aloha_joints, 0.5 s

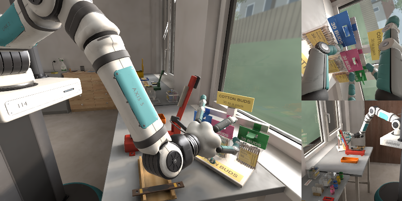R joints 10 65 87 -67 -73 98, 772 100 147, 62 78 -8, 76 -57 32, 84, tips 0 -50 147, 109 -36 132, 29 40 146, -30 41 146, -111 -36 131. Torso joints 656. Base. Camera 660 -343 386, -25 92 -32, 97 25 -2
[0.174, 1.128, 1.512, -1.166, -1.273, 1.702, 0.53, 0.000, -0.050, 0.147, 0.109, -0.036, 0.132, 0.029, 0.040, 0.146, -0.030, 0.041, 0.146, -0.111, -0.036, 0.131, 0.656, 0.000, 0.000, 0.000]

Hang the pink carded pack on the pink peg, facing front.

[0.191, 1.123, 1.530, -1.177, -1.289, 1.694, 0.43, 0.000, -0.039, 0.146, 0.113, -0.036, 0.129, 0.024, 0.033, 0.146, -0.024, 0.033, 0.146, -0.112, -0.037, 0.130, 0.656, 0.000, 0.000, 0.000]
